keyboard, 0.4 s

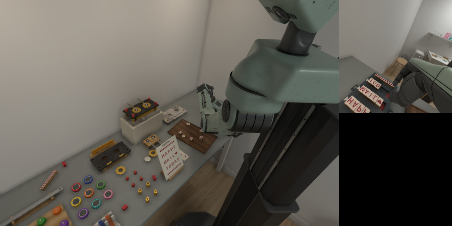R 416 811 1019, 23 96 16, 79 -9 -61, 10, tips 19 35 149, 21 76 150, 8 53 89, -13 48 79. Base. Camera 931, 3 62 79, 100 -5 0

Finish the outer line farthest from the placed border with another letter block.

> a112 f6 w3 k7 q14 j5 x1
